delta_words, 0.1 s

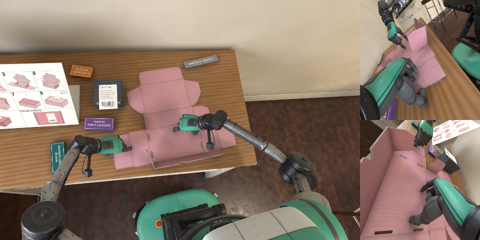R 158 1089 312, -1 100 2, -99 -1 12, 53, tips 15 -1 124, 14 89 125, 6 44 67, -10 42 61, -21 40 55. L -125 1104 216, 14 99 4, -97 14 -21, 29, tips 16 -17 107, 16 -77 107, 6 -44 74, -10 -40 66, -21 -39 60. Base. Camera 1105, 12 94 32, 99 -13 0

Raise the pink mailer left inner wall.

R right 5 down 22 near 1 tipnear 1 close 15t500508501i501496500m500500500r500500499l500500500 L right 3 down 3 away 3 tipaway 0t500500500m500500500r500500500l501500500 B500500500
